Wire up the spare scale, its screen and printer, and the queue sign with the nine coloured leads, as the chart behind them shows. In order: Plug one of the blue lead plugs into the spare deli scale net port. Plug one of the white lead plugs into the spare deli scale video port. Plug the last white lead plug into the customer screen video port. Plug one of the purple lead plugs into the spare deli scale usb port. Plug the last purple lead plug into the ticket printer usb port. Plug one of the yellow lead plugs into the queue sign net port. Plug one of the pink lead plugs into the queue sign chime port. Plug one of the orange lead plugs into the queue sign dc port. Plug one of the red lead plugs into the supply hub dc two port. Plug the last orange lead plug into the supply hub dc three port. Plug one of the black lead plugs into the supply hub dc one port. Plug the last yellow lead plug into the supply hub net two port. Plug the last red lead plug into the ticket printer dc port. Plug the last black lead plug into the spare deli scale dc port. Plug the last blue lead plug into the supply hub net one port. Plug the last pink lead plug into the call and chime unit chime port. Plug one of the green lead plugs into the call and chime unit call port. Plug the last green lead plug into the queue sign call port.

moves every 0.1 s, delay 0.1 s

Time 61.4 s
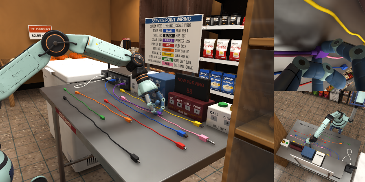C516 R520580460540581457555441441022t500528602i514503643m486503643e415508460

R488478507500496500500
R476477510500490500500
R465483512500485500500
R459484513500483500500
R457485514500483500500
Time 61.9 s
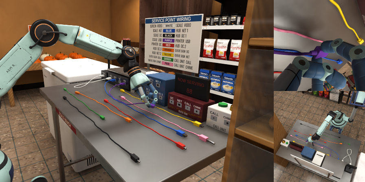C516 R510572464546581463562441449022t500528602i514503643m486503643e404496458

R458488516501483501500
R459490519501482501500
R460494522500483501500
R458498525500483501500
R458500527500482501500
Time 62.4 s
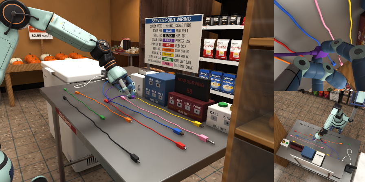C516 R487566474556580480576440473022t500528602i514503643m486503643e381481452

R459500528500482501500
R459501529501482501500
R460501528501483501500
R460501528500483501500
R460501528500482501500
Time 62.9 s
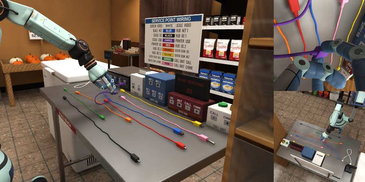C516 R462566491559580501580441502022t500528602i514503643m486503643e364474443

R459501529500482501500
R463501528501482501500
R483499527501483501500
R508496524500486501500
R531496519500489500500
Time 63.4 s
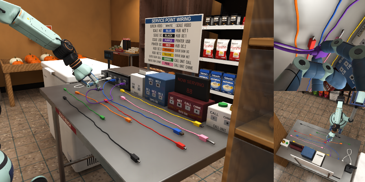C516 R446566505556581519576441526022t500528602i514503643m486503643e359473438

R545496514501491500500
R550497510501492500500
R552499510500492499500
R549503513500492499500
R546506517500492499500
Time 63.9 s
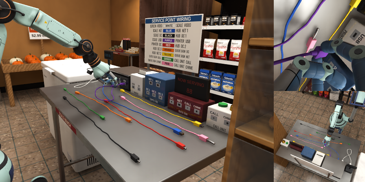C516 R468564513551581528571442540022t500528602i514503643m486503643e372477449

R537507517500494499500
R526507515500495499500
R513504509
R504501503
hold
